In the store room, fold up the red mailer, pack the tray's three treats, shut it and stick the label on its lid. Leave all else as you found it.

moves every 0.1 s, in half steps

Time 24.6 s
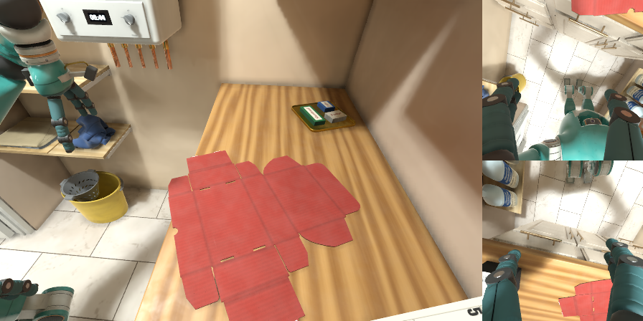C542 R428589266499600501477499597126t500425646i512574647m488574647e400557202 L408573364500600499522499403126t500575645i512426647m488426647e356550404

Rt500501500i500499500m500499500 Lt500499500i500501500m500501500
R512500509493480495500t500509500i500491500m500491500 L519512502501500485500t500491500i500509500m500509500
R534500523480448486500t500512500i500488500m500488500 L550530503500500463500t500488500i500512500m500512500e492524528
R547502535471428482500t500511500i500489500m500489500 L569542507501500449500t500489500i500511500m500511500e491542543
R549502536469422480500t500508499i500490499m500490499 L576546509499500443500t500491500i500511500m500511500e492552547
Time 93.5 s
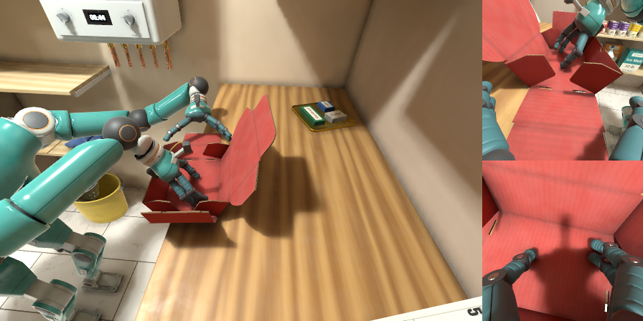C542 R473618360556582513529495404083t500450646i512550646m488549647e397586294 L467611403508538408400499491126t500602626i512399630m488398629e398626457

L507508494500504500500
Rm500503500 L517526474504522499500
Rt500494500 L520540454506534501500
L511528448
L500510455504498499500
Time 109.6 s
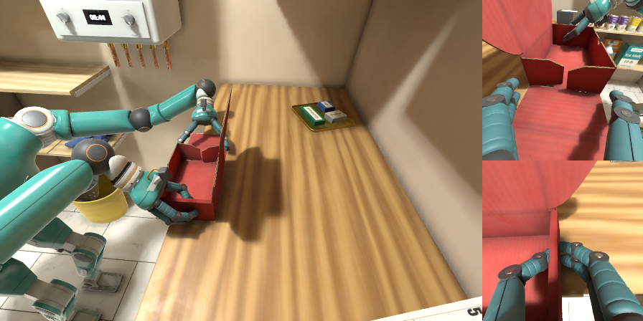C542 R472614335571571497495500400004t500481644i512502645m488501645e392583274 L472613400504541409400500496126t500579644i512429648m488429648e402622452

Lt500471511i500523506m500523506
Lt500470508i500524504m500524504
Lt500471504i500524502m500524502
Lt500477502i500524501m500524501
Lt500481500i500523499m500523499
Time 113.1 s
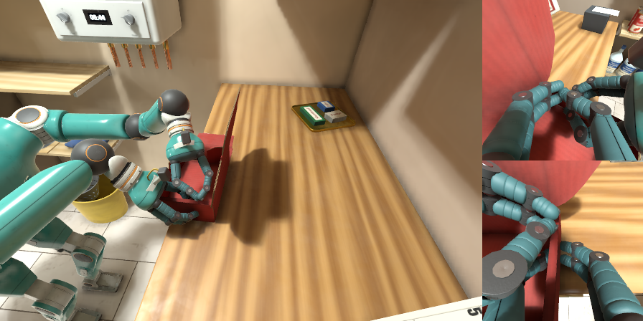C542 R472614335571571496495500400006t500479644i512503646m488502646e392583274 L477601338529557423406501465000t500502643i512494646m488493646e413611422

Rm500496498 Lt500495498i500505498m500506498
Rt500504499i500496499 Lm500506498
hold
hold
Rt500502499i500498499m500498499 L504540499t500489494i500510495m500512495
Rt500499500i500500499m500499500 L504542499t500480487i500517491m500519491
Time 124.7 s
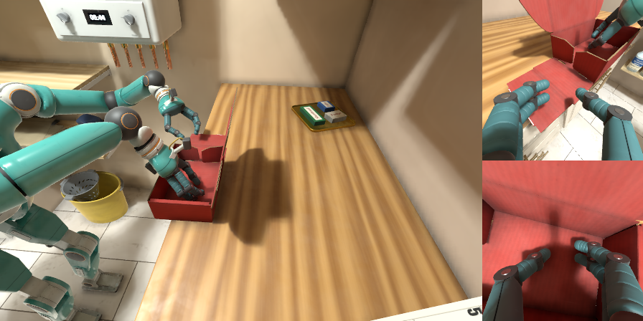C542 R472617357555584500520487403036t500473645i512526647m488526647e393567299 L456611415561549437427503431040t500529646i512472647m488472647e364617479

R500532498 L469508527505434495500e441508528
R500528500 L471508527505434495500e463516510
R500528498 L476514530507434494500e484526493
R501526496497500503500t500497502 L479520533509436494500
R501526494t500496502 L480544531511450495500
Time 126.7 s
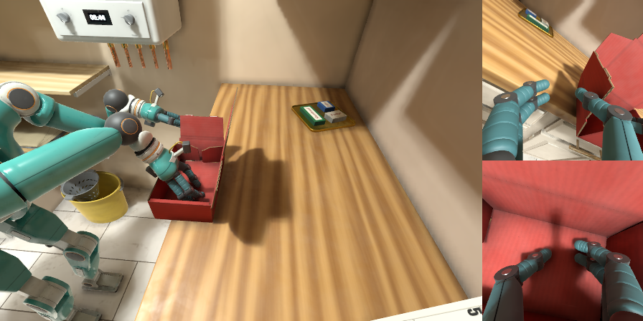C542 R472618357556583501520488403035t500474645i512526647m488526646e393569298 L457603413595530489509443418039t500528645i512472647m488472647e367642454

Rt500489503 L505490450443484503500e516562334
L506494445446486506500t500502500e511544323
L510496442457490508500e510520346
Rt500488503 L513496440473496508500e511500378
L517496439502506508500e524484423
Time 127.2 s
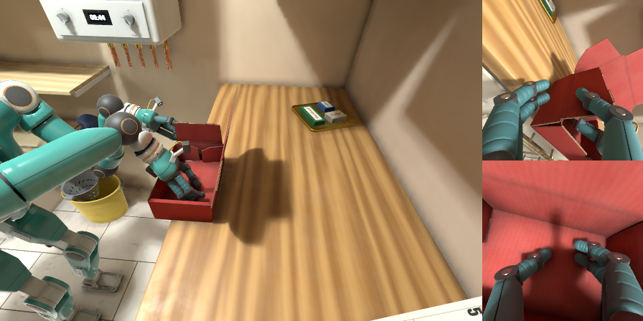C542 R472618357556583502520488403035t500474645i512526647m488526646e393568298 L459601398594530485518418446041t500530645i512472647m488472647e371651414

L521494440526514506500
L516498463526510504500
L509502486511504502500
hold
Rt500488502
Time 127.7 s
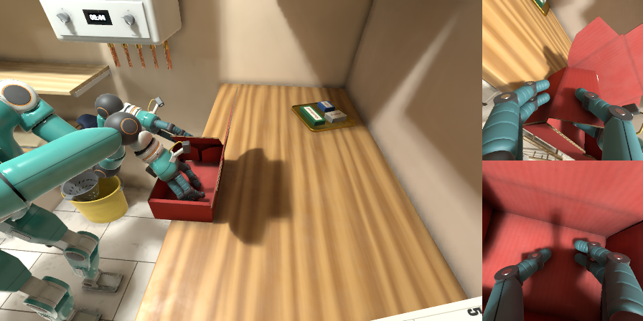C542 R472618357556583501520488403035t500474645i512526647m488526646e393568298 L461600392593534483516426435039t500528645i512472647m488472647e376648411

L505504497505502503500
L515506493521510510500
L526506486541518517500t500503501
L533508484550522523500
L535512484551522525500
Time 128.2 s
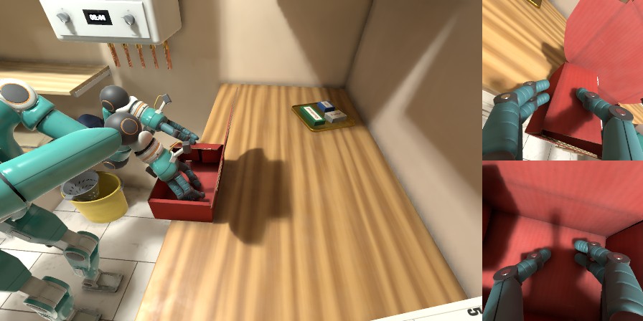C542 R472618357556583501520488403036t500473645i512526647m488526646e393569298 L466601389585551484515450415041t500530646i512472647m488472647e385640415

Rt500489503 L536520486551522525500
L535528490551522525500
L528538498546522520500t500499500e529462526
L522544505540520514500t500499500
Rt500490503 L516544507532518507500
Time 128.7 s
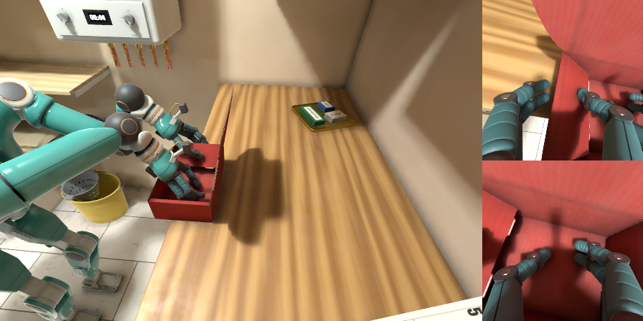C542 R472618357556583501520488403036t500473645i512526647m488526646e393569298 L472609388572570495502490400042t500531646i512472647m488472647e395628420

L513536501526516504500t500499500
L506524501515510503500
L504510501t500498500
L502504502502500500500
Lt500497500
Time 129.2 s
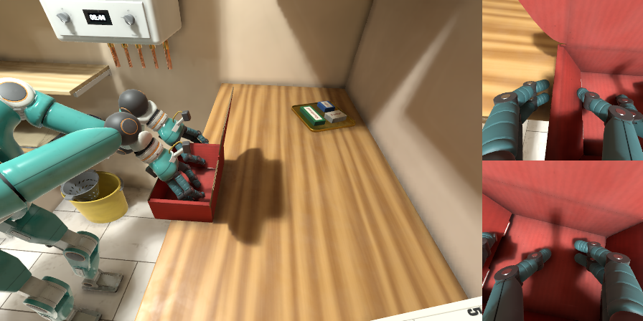C542 R472618357556583502520488403035t500474645i512526647m488526646e393569298 L473613388570571497496500400042t500530646i512472647m488472647e394628422

Rt500490502
Lt500499500i500504500m500504500
L505504503i500505500m500505500
L505504505i500505500m500505500
L504504507i500505500m500505500
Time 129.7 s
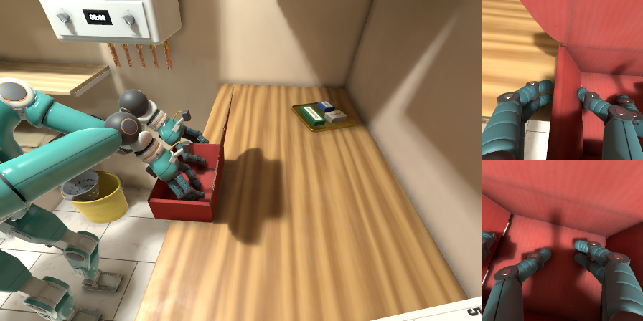C542 R472618357556583502520488403035t500473645i512526647m488526646e393569298 L473613389570571497496500400037t500531646i512477647m488477647e394628423

L504504507i500505500m500505500
L504504507i500505500m500505500
L504504507i500505500m500505500
Rt500491502 Lt500498499i500505500m500505500
Li500505500m500505500
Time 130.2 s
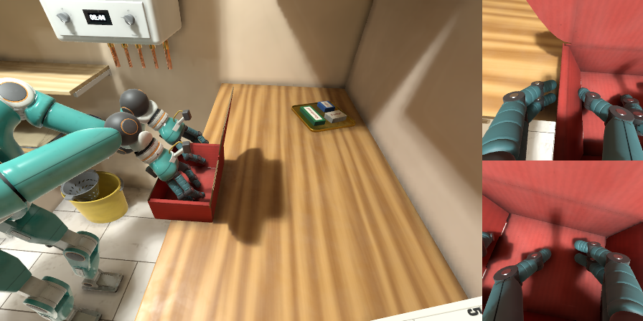C542 R472618357556583502520488403035t500473645i512526647m488526646e393569298 L473613390570571497496500400032t500532646i512483647m488483647e394628424

Lt500498499i500505500m500505500
Rt500491503 Lt500499500i500505500m500505500
Li500505500m500505500
Li500505500m500505500
Li500506500m500501500
Lt500492498i500505498m500505498
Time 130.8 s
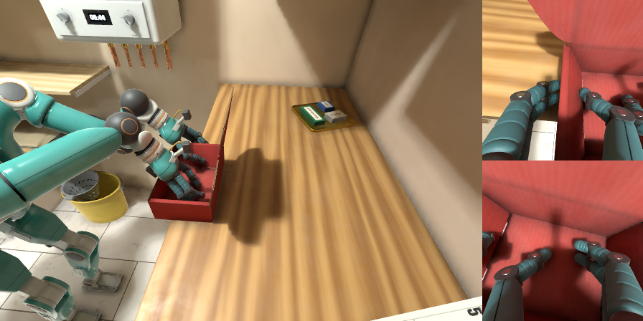C542 R472618357556583502520488403035t500474645i512526647m488526646e393569298 L473613390571571497496500400028t500534646i512490648m488489647e394628424

Lt500479494i500513494m500513494
Lt500468488i500521488m500522489
L505504497t500470487i500523487m500523487
L505504495t500473489i500525487m500525487
Li500525487
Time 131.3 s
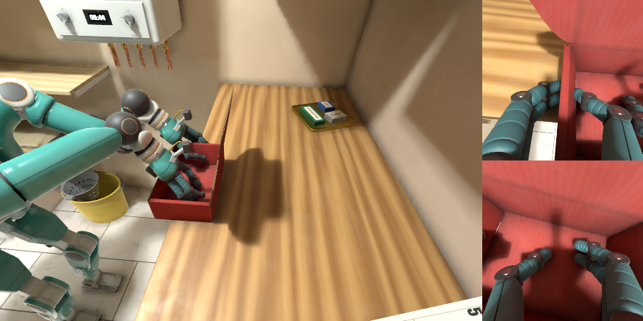C542 R472618357556583501520488403034t500474645i512526647m488526646e393569298 L473614391571571498497500400013t500523643i512493646m488493645e394628424

hold
Lt500478491
Rt500489503 Lt500482492i500523488m500523488
Rt500488503
R500512498496500499500t500501502i500495500m500495500 Li500523487
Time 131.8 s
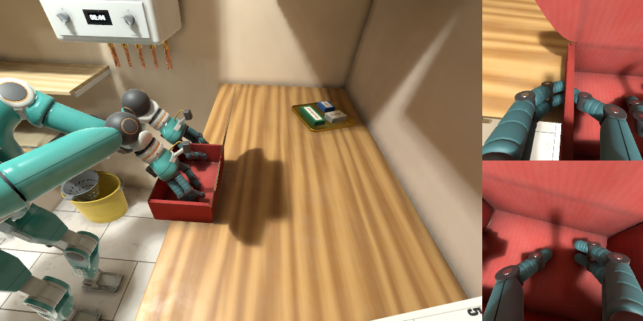C542 R472618357556583501520488403034t500475645i512526647m488526646e393569298 L473614391570571498497501400003t500517643i512497645m488497645e394628424

R500472498495498489500t500503501
R498438502500488482500t500505500i500495500
R494426510509470484500t500507499i500495500m500495500
R490442519516454488500t500507499i500495500m500495500 Lt500479490
R492454520521444491500i500495500 Lt500482493i500518490m500517490
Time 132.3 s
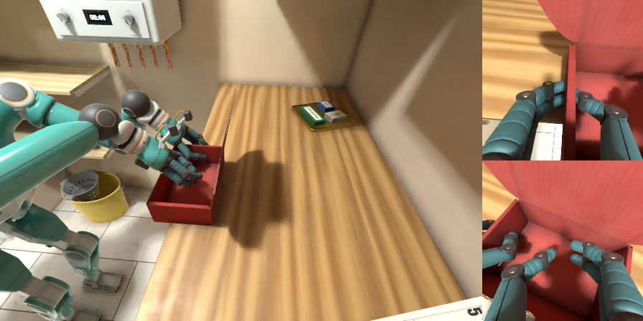C542 R471603360563574522542492409019t500483645i512518647m488518646e392564287 L473614390570571497496500400003t500519643i512499645m488498645e394628423

R496458526523440493500t500505500i500495500m500495500 L502502500t500487495i500514492m500514492
R504462534523438493500t500504500i500495500m500495500
R515464546520440489500t500504500i500495500
R527468557516442488500t500505500i500495500m500495500
R530476559512448491500i500495500m500495500
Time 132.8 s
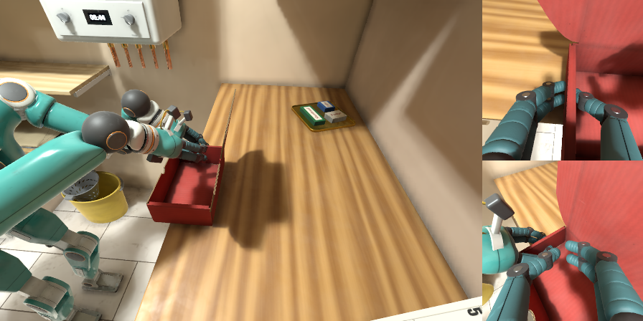C542 R474592373545561565582501443006t500489645i512511647m488512647e392571284 L474614390570571497496500400004t500519643i512499645m488498645e394628423

R517490537507468494500t500504500i500495500m500495500
R505498513t500505500i500495500m500495500
Ri500495500m500495500 Lt500483494i500516491m500516492
Rt500501500i500499500m500499500 Lt500485494i500515491m500515492
Rt500508496i500493497m500493497 Lt500486495i500514492m500514493
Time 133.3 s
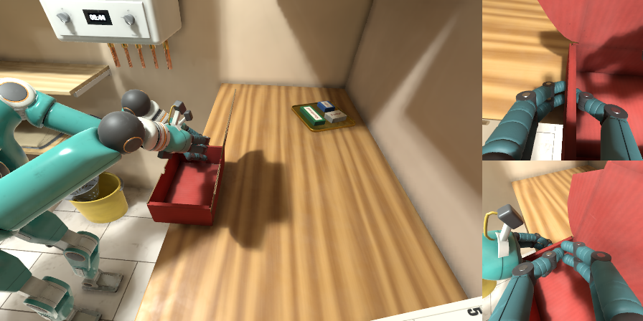C542 R475591376540559570587500451000t500494645i512506647m488506647e393573291 L474614390570571497496500400004t500520643i512499645m488499645e394628423

Rt500518490i500485493m500486493
R502504498t500527482i500478487m500478488
Rt500523485i500480489m500481490 Lt500483493i500516491m500516491
Rt500516491i500486493m500487494 Lt500486495i500514492m500514492
Rt500508496i500493497m500493497 Lt500485494i500515491m500515491
Rt500502499i500498499m500498499 Lt500482492i500517490m500517490
Rt500496501i500502501m500503501 Lt500478490i500520488m500520488
R504508516500496500500 Lt500483494i500515492m500515492
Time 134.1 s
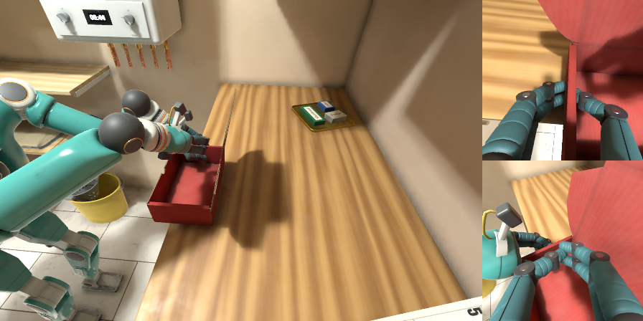C542 R475592376540559570587500450000t500498643i512503646m488504646e393573291 L474614390570571497496500400003t500519643i512499645m488499645e394628423

R513518540500490500500 Lt500488496i500512494m500512494
R517526558500488500500 Lt500491497i500509495m500509495
R517528558500490500500 Lt500494498i500508495m500508496
R511530541500492500500 Lt500495499i500508496m500507496
R504530518 Lt500496499i500506497m500506497
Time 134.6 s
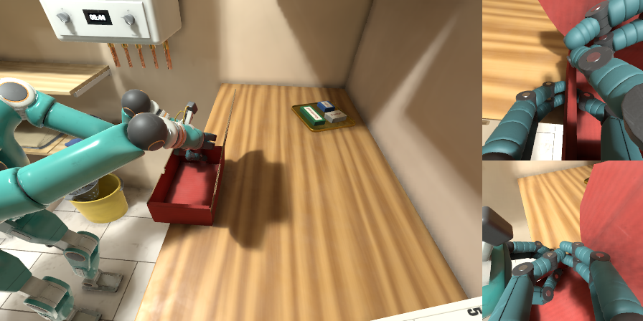C542 R478598388533559573591500459000t500496643i512504646m488505646e393574311 L474614390570571497496500400005t500521644i512499645m488499645e394628423

R502532502t500499500 Lm500505497
R502536498 Lt500496500i500505498m500505498
R500540498i500501500 Lt500500501i500502499m500502499
Lt500499500i500503498m500503498
Lt500500499i500502499m500503499
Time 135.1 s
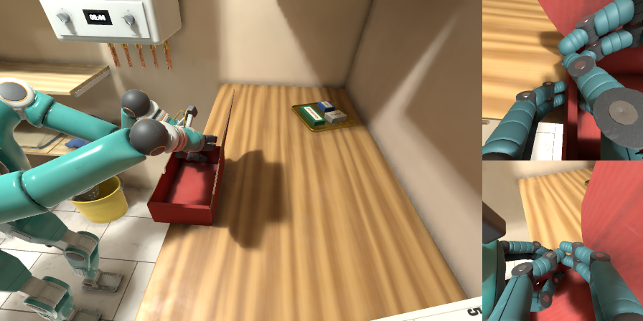C542 R478600388535557574591499458000t500496643i512504646m488504644e393576310 L473614390571571497496500400007t500522645i512498645m488498645e394628423

Lt500498499i500503498
hold
Lt500496499i500504498m500504498
hold
R500540498 Lt500499500i500502499m500502499
R500544498 Lt500501500i500499500m500499500
Lt500502500i500498500m500498500
R500544498 Lt500503500i500497500m500497500
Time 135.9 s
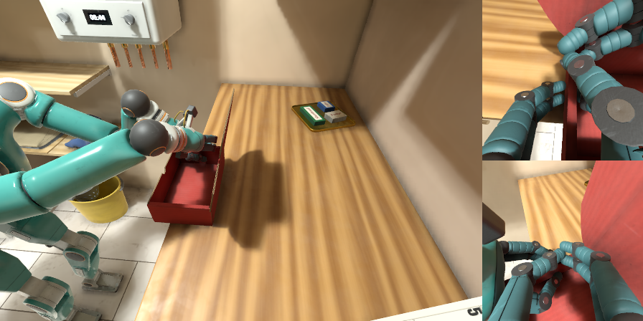C542 R478600388535557575591499458000t500496643i512504646m488504644e393577310 L473614390570571497496500400010t500523644i512497645m488496645e394628423

Rt500499500 Lt500504500i500496500m500496500
hold
Lt500501500i500489501m500489501
Lt500498500i500487501m500487501
R500544498 Lt500496501i500488501
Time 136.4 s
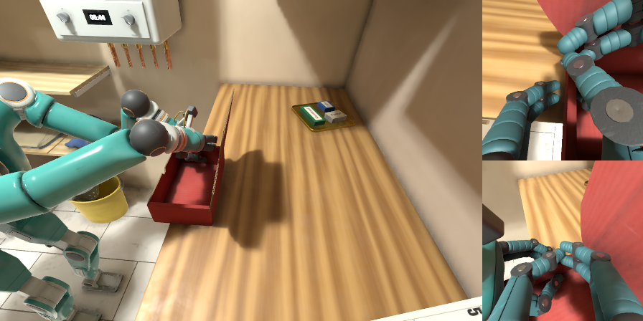C542 R478600388535557575591499458000t500496643i512504646m488503644e393577310 L473614390571571497496500400023t500525645i512486646m488485646e394628423

Lt500495501m500493501
Li500496501
Lm500498500
hold
L505502503
Ri500499500 Lt500499500
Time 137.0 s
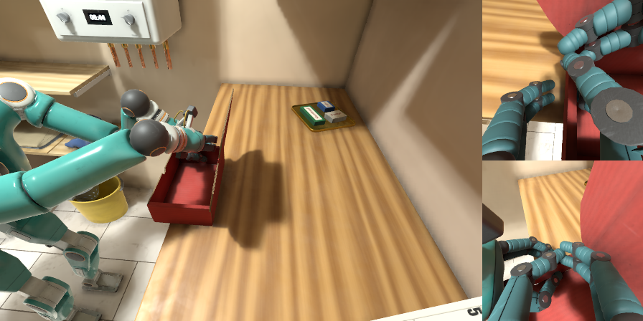C542 R478600388535557575591499458000t500495643i512504646m488503644e393577310 L473614390571571497496500400025t500522646i512480647m488480646e394628423

Rt500499500
Lt500498499
Rt500499501m500503503
Lt500503499i500495500m500495500
R500546498
R500550498 Lt500504500
hold
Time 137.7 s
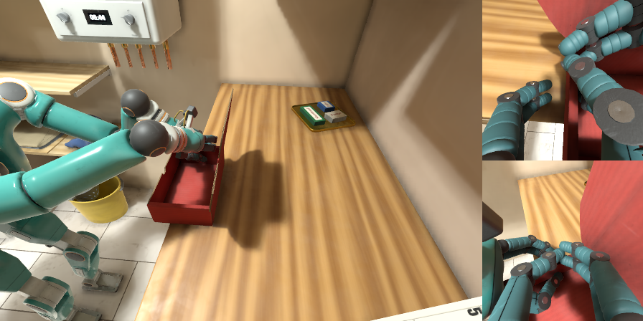C542 R478600388535556575591499458000t500495643i512503646m488503643e393577310 L473613390571571497496500400033t500525645i512476647m488476646e394628424

Rm500503503
hold
hold
hold
hold
